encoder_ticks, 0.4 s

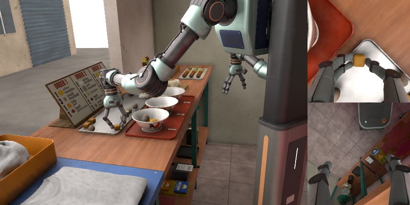R joints -2 -4 117 -4 -114 -92, 389 -222 917, 0 0 -100, 0 100 0, 126, tips 0 -75 146, 12 74 147, -12 74 147. L joints 10 38 77 36 -99 -103, 412 503 869, -18 1 -98, 8 100 0, 26, tips 0 22 145, 12 -21 147, -12 -21 146. Torso joints 821. Base. Camera -708 861 1380, 84 -42 -33, -47 -88 -5
2022,2003,3375,1999,748,1002,126,0,-75,146,12,74,147,-12,74,147,2159,2485,2922,2453,919,879,26,0,22,145,12,-21,147,-12,-21,146,821,0,0,2048

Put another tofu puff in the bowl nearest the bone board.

2022,2003,3375,1999,748,1002,126,0,-75,146,12,74,147,-12,74,147,2151,2505,2964,2478,896,902,11,0,18,144,12,-17,146,-12,-18,145,821,0,0,2048
